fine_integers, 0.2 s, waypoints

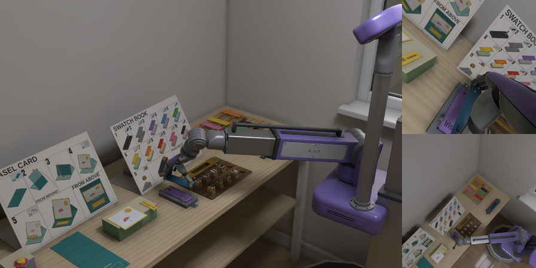R 588 463 81, -10 0 -99, 99 -5 -10, 93, tips 16 -20 118, 21 110 116, 4 110 122, -13 112 115, -28 100 100. Base. Camera -493 1775 1135, 53 -72 -45, -81 -59 0
58828,46275,8149,-22265,-21153,1134,9310,1602,-2019,11761,2134,10976,11578,403,11038,12192,-1287,11242,11530,-2826,9963,9950,0,0,0

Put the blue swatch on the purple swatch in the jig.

59051,46999,6931,-22223,-21160,1033,9310,1490,-1618,11859,2108,10639,11663,444,10136,12405,-1280,11224,11537,-2824,9978,9984,19,-19,0
